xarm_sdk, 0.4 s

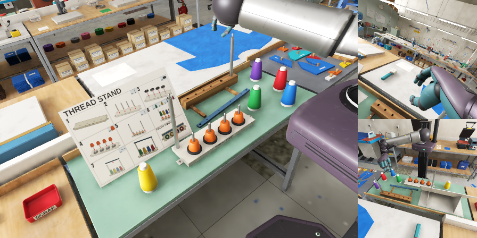R 680 -30 337, 26 42 -87, 89 25 38, 32, tips 15 23 125, 23 70 125, 6 70 125, -10 40 66, -21 39 60. Base. Camera -110 528 690, 71 -29 -64, -46 -88 -11
arm.set_servo_cartesian([679.7, -29.8, 337.1, 156.3, -18.1, 113.2])
arm.set_gripper_position(286)
arm.move_thumb(14.9, 23.1, 124.5)
arm.move_index(23.2, 70.4, 125.3)
arm.move_middle(6.5, 70.4, 125.1)
arm.move_ring(-9.8, 40.4, 65.8)
arm.move_little(-20.9, 38.7, 59.8)
base.move(0.0, 0.0, 0.0)

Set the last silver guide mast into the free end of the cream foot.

arm.set_servo_cartesian([717.2, -93.0, 340.6, 166.9, -8.4, 124.0])
arm.set_gripper_position(288)
arm.move_thumb(15.1, 22.5, 123.7)
arm.move_index(23.1, 71.2, 125.7)
arm.move_middle(5.6, 70.6, 124.9)
arm.move_ring(-9.9, 40.1, 65.3)
arm.move_little(-20.6, 38.6, 59.8)
base.move(0.0, 0.1, 0.0)
